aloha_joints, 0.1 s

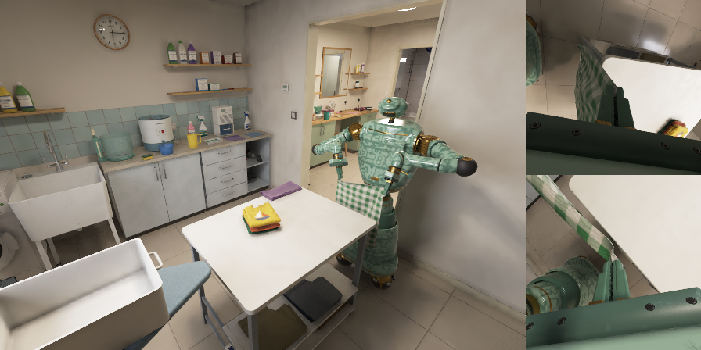R joints 51 46 -49 133 96 -102 -138, 400 -118 975, 23 42 -88, 87 -49 0, 2. L joints 93 54 -95 140 91 -102 29, 401 190 978, 38 -1 -92, 92 0 38, 2. Torso joints 329. Base. Camera 1722 728 1637, -57 -72 -40, -78 62 -2
[1.621, 0.944, -1.649, 2.437, 1.595, -1.781, 0.510, 0.02, 0.891, 0.806, -0.849, 2.327, 1.683, -1.786, -2.415, 0.02, 0.329, 0.000, 0.000, 0.000]

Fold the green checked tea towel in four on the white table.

[1.534, 0.938, -1.673, 2.403, 1.457, -1.733, 0.485, 0.02, 0.823, 0.783, -0.865, 2.286, 1.576, -1.760, -2.434, 0.00, 0.329, 0.000, 0.000, 0.000]
